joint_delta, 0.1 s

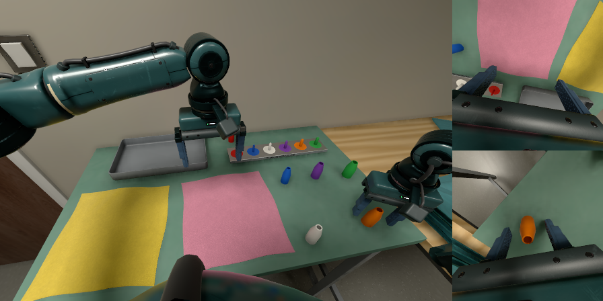R joints 63 102 -77 130 -94 77 -120, 276 -411 34, 0 0 -100, 51 86 0, 63. L joints 97 8 -83 90 97 -98 83, 415 -38 160, 0 0 -100, 0 100 0, 110. Torso joints 331. Base. Head -10 41. Camera 112 -15 447, 74 -13 -66, -18 -98 0

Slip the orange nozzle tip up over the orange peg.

R496498495499494492501481
